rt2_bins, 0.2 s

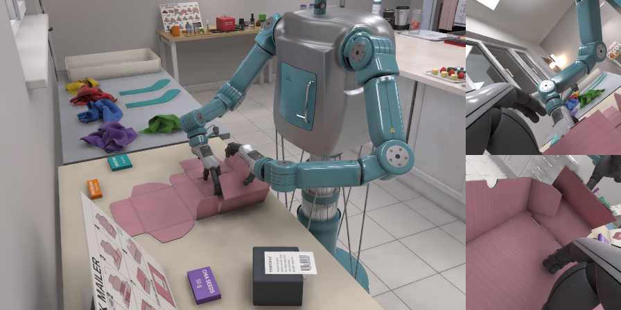R 439 -24 17, 1 0 -100, 0 100 0, 96, tips 15 -10 124, 21 104 125, 4 101 125. L 410 124 144, 12 -70 -71, -13 70 -71, 83, tips 14 5 124, 21 -93 126, 4 -93 126. Base. Camera 890 1107 718, -38 -81 -44, -90 44 -3

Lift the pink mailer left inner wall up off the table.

0 128 128 128 128 128 128 0 128 128 128 128 128 128 128 129 128 128 100 127 128 128 126 41 129 127 129 128 128 128 128 128 128 128 128 128
